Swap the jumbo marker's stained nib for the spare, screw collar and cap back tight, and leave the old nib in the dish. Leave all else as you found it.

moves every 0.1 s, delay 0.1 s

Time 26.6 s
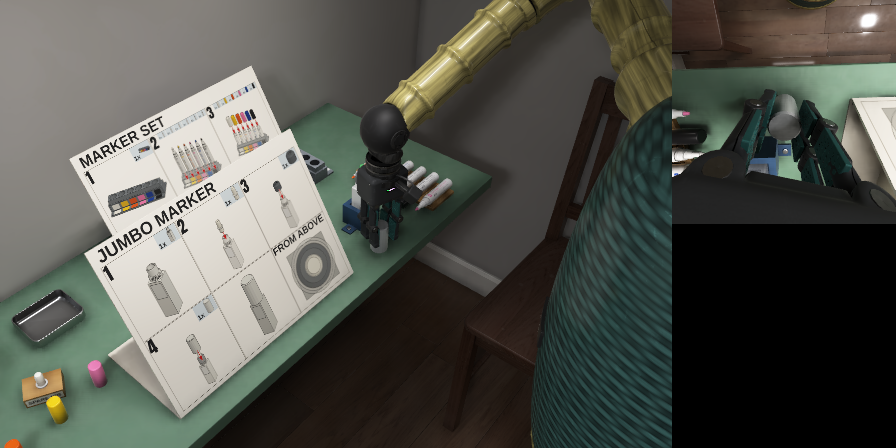C541 R520716499500600500414500449031e613601551

hold
R500501500500500500521
hold
hold
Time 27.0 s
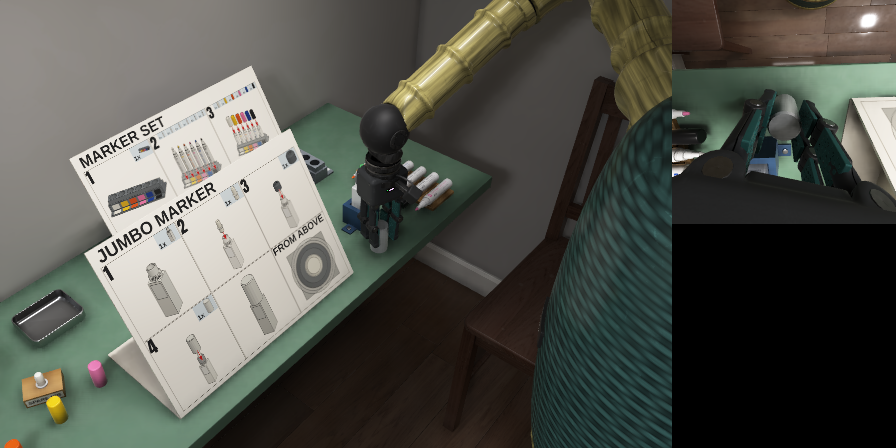C541 R520716499500600500414500449036e613601551

hold
hold
R500490499
R500477499500501500500
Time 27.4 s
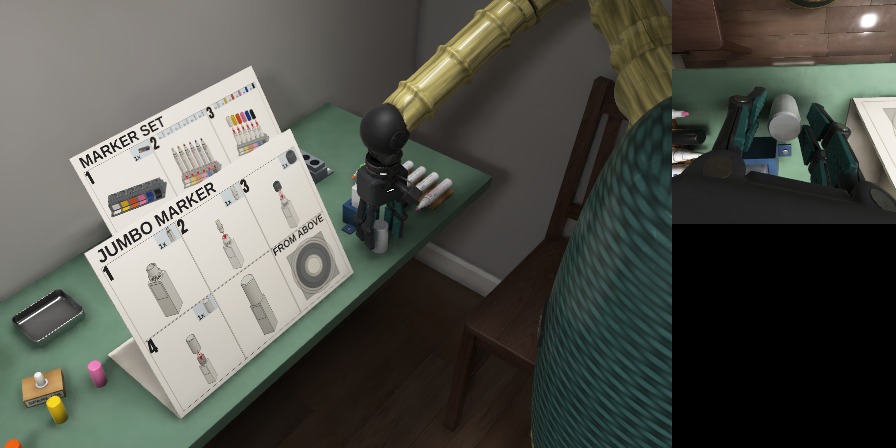C541 R520716499500600500414500449052e613601551

R499464501500508500500e520501499
R498455503500516500496e524502499
R495451511500527500500e522501498
R491453520500536499496e516499498
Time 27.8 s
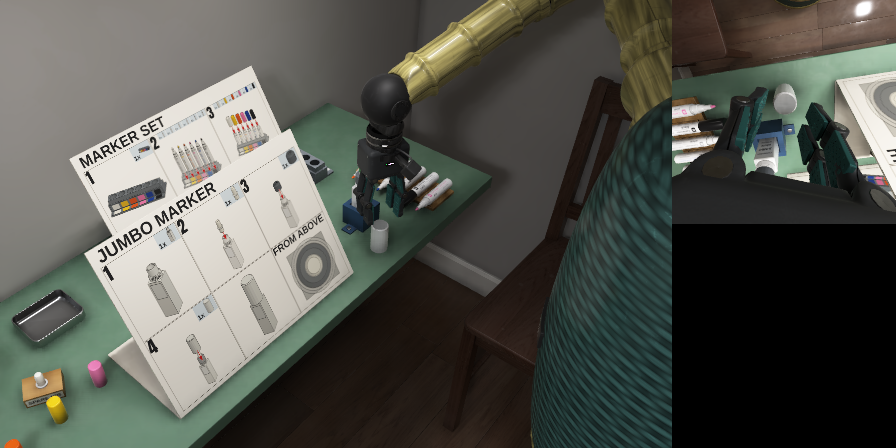C541 R520699501499600500406499465048e621602550

R487461530500539499500e509499498
R484470537500538499500e505498499
R485484534500529499500
R490498525501518499500
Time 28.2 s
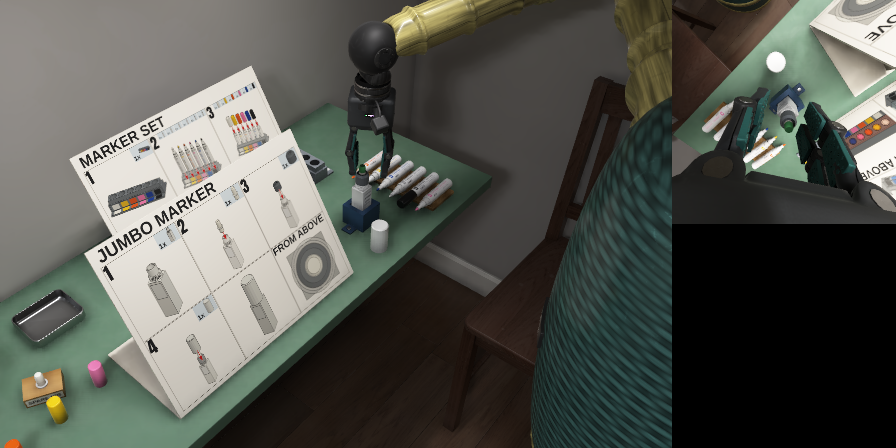C541 R514684514500600499402500520045e627602549

R494503513501509500500
R498501504
hold
hold
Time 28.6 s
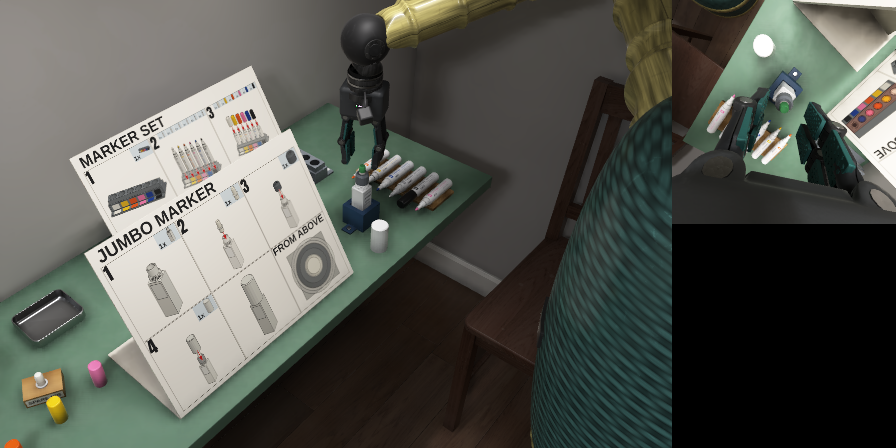C541 R513684520500600499405500531045e626601549

R499508499
R499517499
R500522499
R500523499
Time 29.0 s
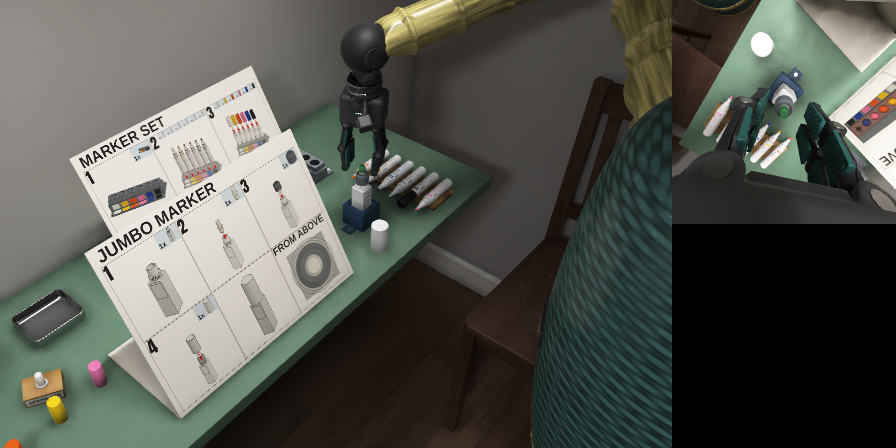C541 R512689519500600500405500531045e625601550

R500518500
R500511500
R500505499
hold
